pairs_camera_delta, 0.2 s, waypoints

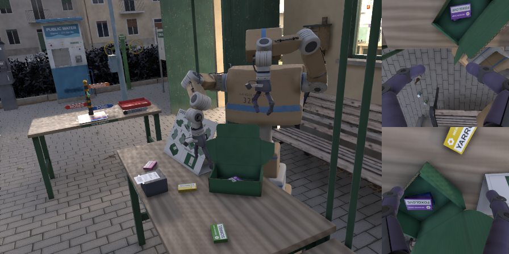R 61 163 1391, 19 91 37, -44 -26 86, 126, tips 0 -73 146, 0 72 146. L 323 -65 1295, 4 97 24, -39 -20 90, 59, tips 0 38 138, 0 -38 139. Base. Camera 800, -8 -94 -33

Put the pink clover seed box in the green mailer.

R: position x=-43 y=-7 z=+37 rotation rx=+0.5 ry=+4.5 rz=+3.7 index index_x=+0 index_y=+1 index_z=-1 | L: position x=-1 y=+0 z=+1 grip=-1 thumb thumb_x=+0 thumb_y=+1 thumb_z=+0 index index_x=+0 index_y=+0 index_z=+0 | base forward=+0 left=+0 turn_left=+0.0
